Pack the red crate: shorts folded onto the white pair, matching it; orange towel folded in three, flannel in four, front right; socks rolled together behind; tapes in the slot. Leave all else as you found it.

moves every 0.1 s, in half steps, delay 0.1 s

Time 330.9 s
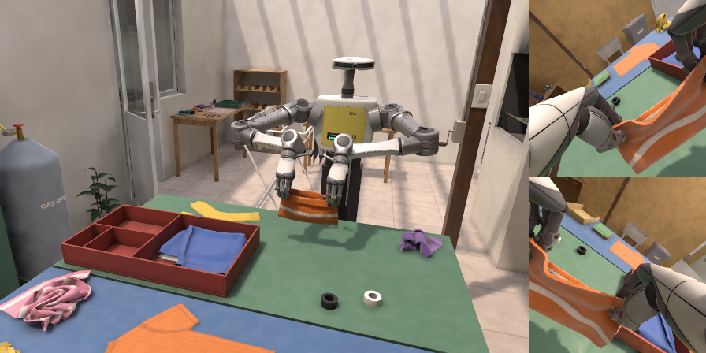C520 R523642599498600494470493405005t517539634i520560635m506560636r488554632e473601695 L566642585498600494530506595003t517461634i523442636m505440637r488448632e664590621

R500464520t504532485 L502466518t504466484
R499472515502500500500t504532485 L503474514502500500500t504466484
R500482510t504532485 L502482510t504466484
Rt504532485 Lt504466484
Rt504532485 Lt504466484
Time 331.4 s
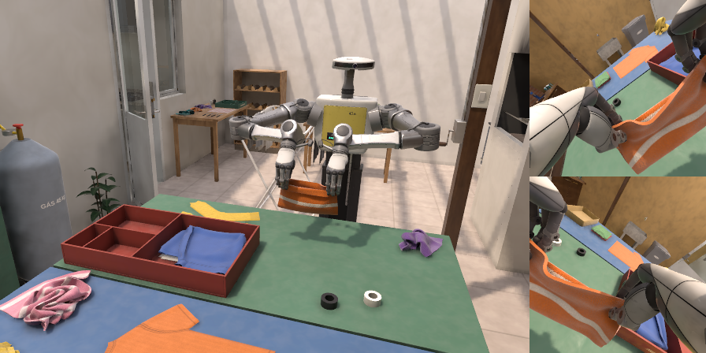C520 R523636602499600494470494405005t517539634i520560635m506560636r488554632e472598696 L566635589498600495530506595003t517461634i523442636m505440637r488448632e664587621

Rt504532485 L504498501t504466484
Rt504532485 Lt504466484
Rt504532485 Lt504466484
Rt504532485 Lt504466484 B500497500
Rt504532485 Lt504466484 B501492500
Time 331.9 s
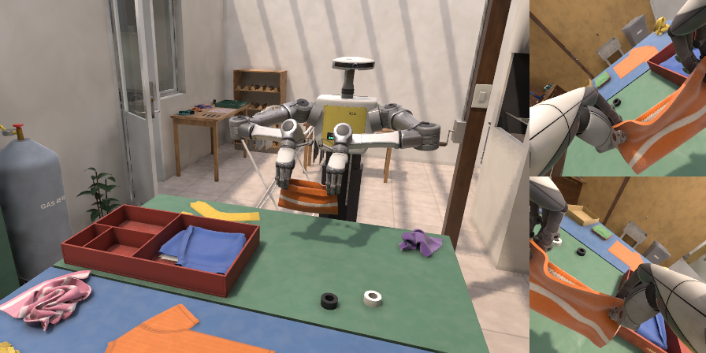C520 R523635602499600495470495405005t517539634i520560635m506560636r488554632e472598697 L566635589498600495530505595003t517461634i523442636m505440637r488448632e664587621

Rt504532485 Lt504466484 B503485500
R495498503t504532485 Lt504466484 B504478500
Rt504532485 Lt504466484 B504471500
Rt504532485 Lt504466484 B505465500
Rt504532485 L499498504t504466484 B507460500
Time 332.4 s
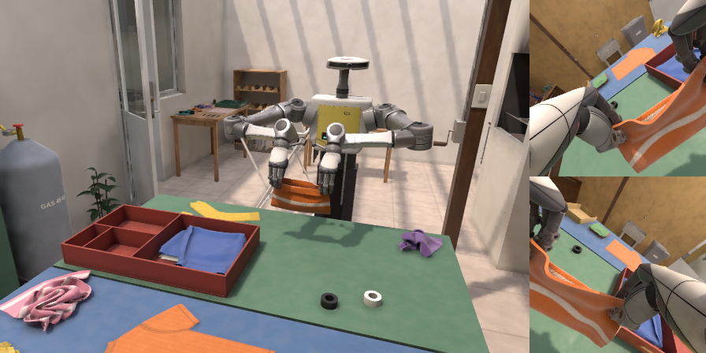C520 R512635604498600495470495405005t517539634i520560635m506560636r488554632e459598698 L555635591498600495530505595003t517461634i523442636m505440637r488448632e651587623

Rt504532485 Lt504466484 B507455500
Rt504532485 Lt504466484 B508449500
Rt504532485 Lt504466484 B509444500
Rt504532485 Lt504466484 B509440500
Rt504532485 Lt504466484 B510437500
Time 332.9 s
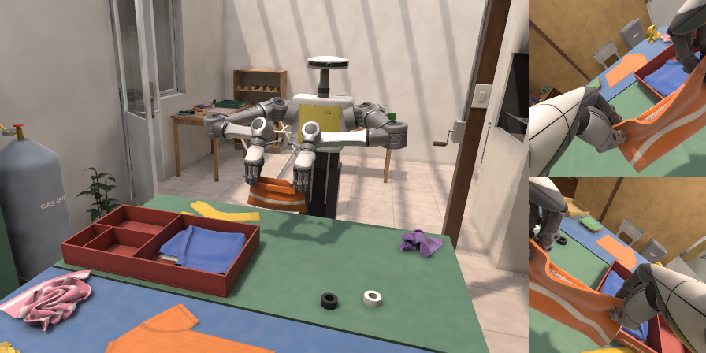C520 R485635608498600495470495405005t517539634i520560635m506560636r488554632e431598702 L528635594498600495530505595003t517461634i523442636m505440637r488448632e623587627

Rt504532485 Lt504466484 B511434500
Rt504532485 Lt504466484 B511431500
Rt504532485 Lt504466484 B511429500
Rt504532485 Lt504466484 B511428500
Rt504532485 Lt504466484 B511428500
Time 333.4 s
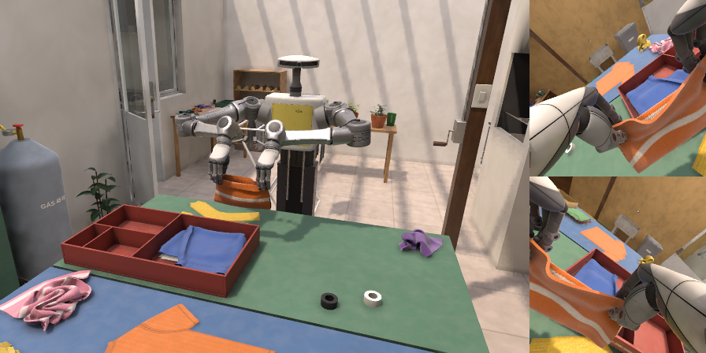C520 R448635613499600495470495405005t517539634i520560635m506560636r488554632e393598707 L491635600498600495530505595003t517461634i523442636m505440637r488448632e586587633

Rt504532485 Lt504466484 B511427500
Rt504532485 Lt504466484 B511428500
Rt504532485 Lt504466484 B511429500
Rt504532485 Lt504466484 B511431500
Rt504532485 Lt504466484 B511434500
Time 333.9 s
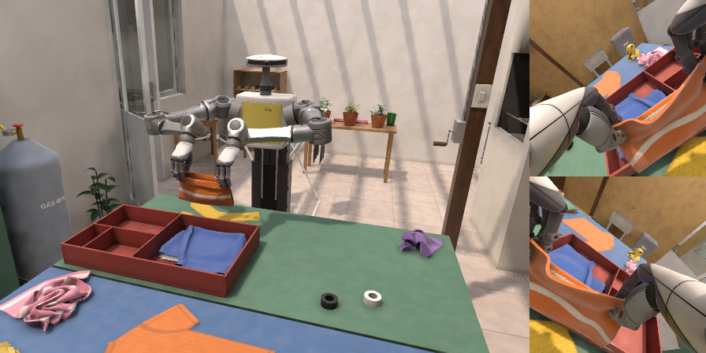C520 R409635619499600495470495405005t517539634i520560635m506560636r488554632e355598713 L452635605498600495530505595003t517461634i523442636m505440637r488448632e547587638

Rt504532485 Lt504466484 B510437500
Rt504532485 Lt504466484 B509440500
Rt504532485 Lt504466484 B509444500
Rt504532485 Lt504466484 B508449500
Rt504532485 Lt504466484 B507454500
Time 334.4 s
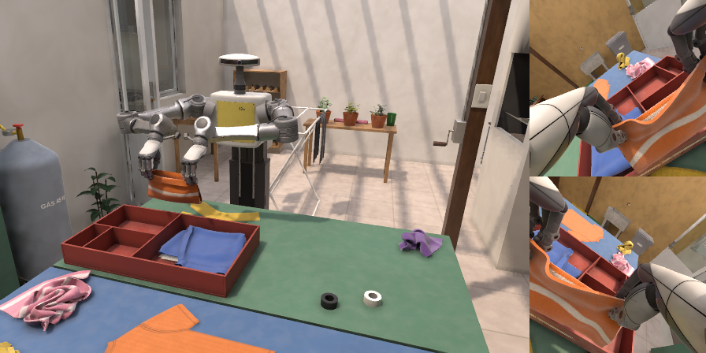C520 R377635623499600495470495405005t517539634i520560635m506560636r488554632e323598717 L419635610498600495530505595003t517461634i523442636m505440637r488448632e516587643

Rt504532485 Lt504466484 B506460500
Rt504532485 Lt504466484 B506465500
Rt504532485 Lt504466484 B505471500
Rt504532485 Lt504466484 B503478500
Rt504532485 Lt504466484 B502485500
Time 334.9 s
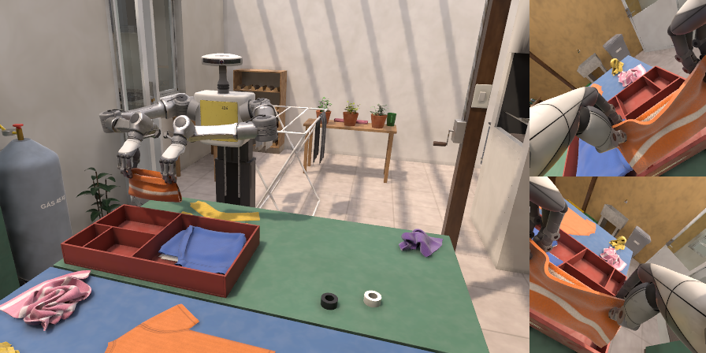C520 R357635626499600495470495405005t517539634i520560635m506560636r488554632e306598720 L400635613498600495530505595003t517461634i523442636m505440637r488448632e498587645

Rt504532485 Lt504466484 B501491500
Rt504532485 Lt504466484
Rt504532485 Lt504466484
Rt504532485 Lt504466484
Rt504532485 Lt504466484
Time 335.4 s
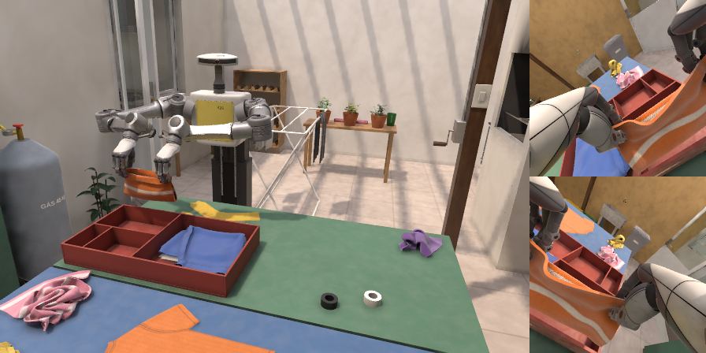C520 R355635626499600495470495405005t517539634i520560635m506560636r488554632e303598720 L397635613498600495530505595003t517461634i523442636m505440637r488448632e496587646

Rt504532485 Lt504466484
Rt504532485 Lt504466484
Rt504532485 Lt504466484
Rt504532485 Lt504466484
Rt504532485 Lt504466484
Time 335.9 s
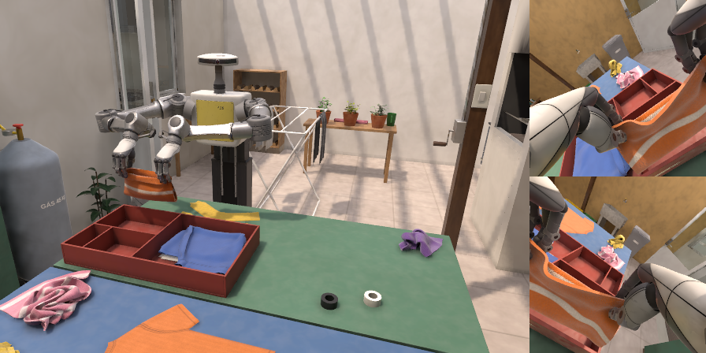C520 R354635626499600495470495405005t517539634i520560635m506560636r488554632e303598720 L397635613498600495530505595003t517461634i523442636m505440637r488448632e496587645

Rt504532485 Lt504466484
Rt504532485 L502498502t504466484
R500502498t504532485 L500502498t504466484
R499506494t504532485 L499506494t504466484
R496512491t504532485 L497512488t504466484
R493518487t504532485 L497518484t504466484
R492522483t504532485 L496524482t504466484
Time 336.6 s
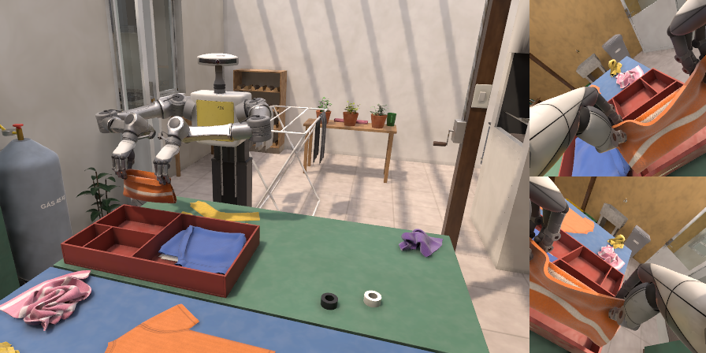C520 R354637625499600495470495405005t517539634i520560635m506560636r488554632e304599720 L396637611498600495530505595003t517461634i523442636m505440637r488448632e495588645

R492526481t504532485 L494528483t504466484
R493530487t504532485 L495530487t504466484
R494530493t504532485 L498530492t504466484
R497530497t504532485 L501532496t504466484
R500532500t504532485 L504534499t504466484
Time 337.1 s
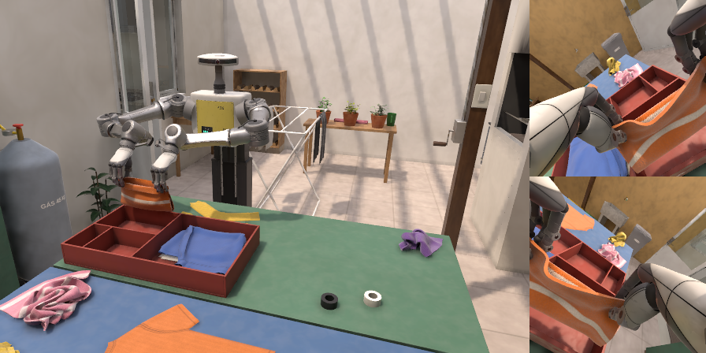C520 R352645621499600495470495405005t517539634i520560635m506560636r488554632e306604719 L394645607498600495530505595003t517461634i523442636m505440637r488448632e493594646

R500534502t504532485 L504536501t504466484
R500536502t504532485 L504536501t504466484e498516502
R500538502t504532485 L504536501t504466484e492518502
R500536502t504532485 L504534501t504466484
R501536504t504532485 L505536503t504466484
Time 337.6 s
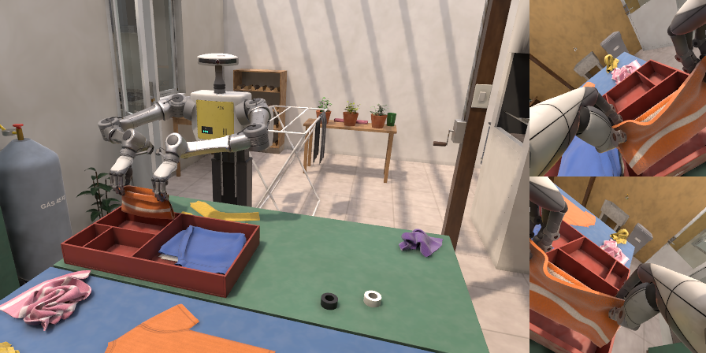C520 R352655621499600495470495405005t517539634i520560635m506560636r488554632e307610720 L394655607498600495530505595003t517461634i523442636m505440637r488448632e492599646

R501534506t504532485e504516501 L505534503t504466484
R502530508t504532485 L505532505t504466484
R502524508t504532485 L504526507t504466484
R502520508t504532485 L506520507t504466484
R501514506t504532485 L505514505t504466484
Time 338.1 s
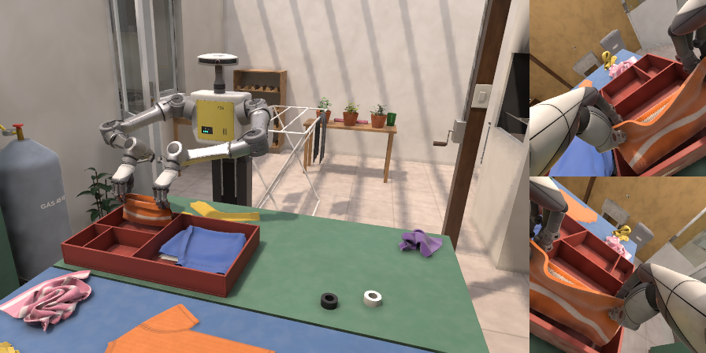C520 R352663622499600495470495405005t517539634i520560635m506560636r488554632e307614721 L395663608498600495530505595003t517461634i523442636m505440637r488448632e492604647

Rt504532485 L505508503t504466484
Rt504532485 Lt504466484
Rt504532485 Lt504466484
Rt504532485 Lt504466484
Rt504532485 Lt504466484
Rt504532485 Lt504466484
R500502500t504532485 L502502500t504466484
R499506496t504532485 L501506496t504466484
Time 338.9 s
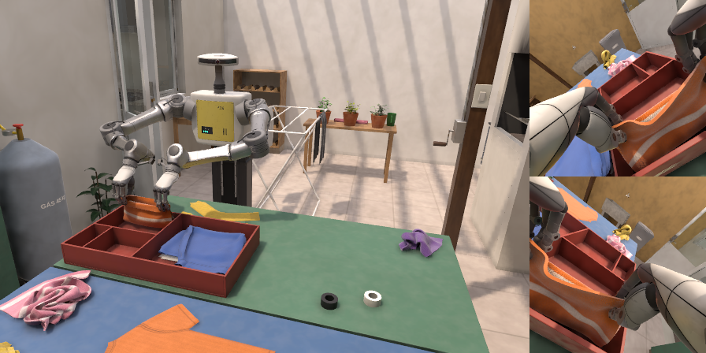C520 R352665622499600495470494405005t517539634i520560635m506560636r488554632e307615722 L395665609498600495530505595003t517461634i523442636m505440637r488448632e492605648

R496510493t504532485 L502510491t504466484
R496514489t504532485 L501514487t504466484
R495520487t504532485 L499518484498500500500t504466484
R494522483498500502500t504532485 L498522482t504466484
R494524483t504532485 L498526480498500500500t504466484e484510503
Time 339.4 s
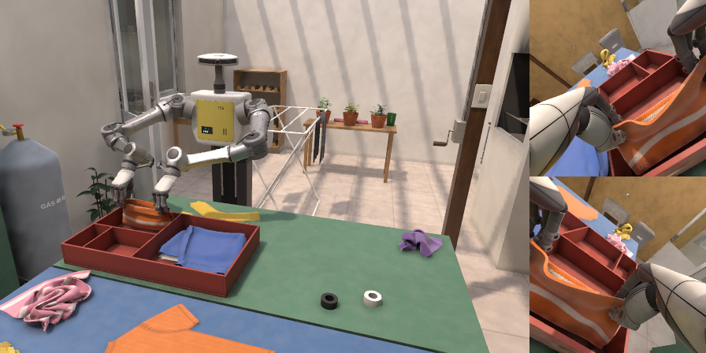C520 R351669619498600495470495405005t517539634i520560635m506560636r488554632e309617720 L394669605498600494530506595003t517461634i523442636m505440637r488448632e490608648

R494524483496500501500t504532485 L498526480t504466484
R492524481t504532485 L498524480496500501500t504466484
R492524481t504532485 L498524480t504466484
R494524481t504532485 L498524480t504466484
R494524481497500503500t504532485 L498524480t504466484
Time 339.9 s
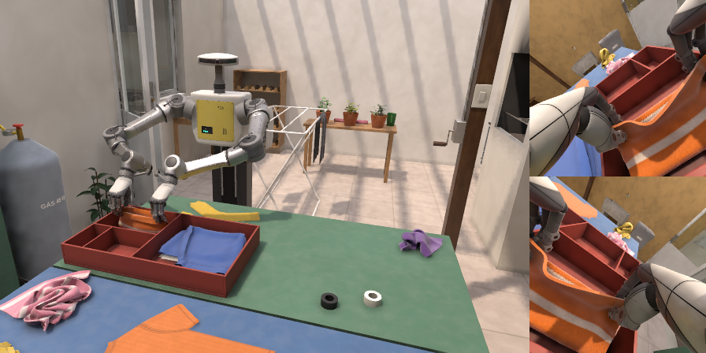C520 R349676613498600493470493405005t517539634i520560635m506560636r488554632e313621718 L392676600498600493530507595003t517461634i523442636m505440637r488448632e487611649

R494524481t504532485 L498524480496498501500t504466484
R492524483t504532485 L498524480t504466484
R492524483496500501500t504532485 L498526482t504466484
R494524483t504532485e516510488 L498526482496500501500t504466484
R494526483t504532485 L498526482t504466484
